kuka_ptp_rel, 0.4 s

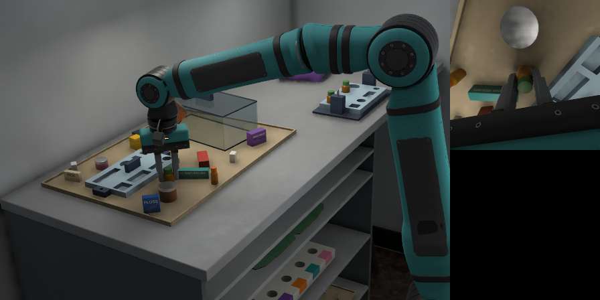R joints -6 6 101 0 73 56, 700 70 34, 0 0 -100, 76 65 0, 25. Base. Camera -153 1224 735, 47 -78 -41, -87 -49 -6

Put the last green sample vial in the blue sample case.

PTP_REL {A1 3.12, A2 -2.32, A3 -2.17, A4 0.00, A5 4.47, A6 -3.11}
GRIP(19.7)
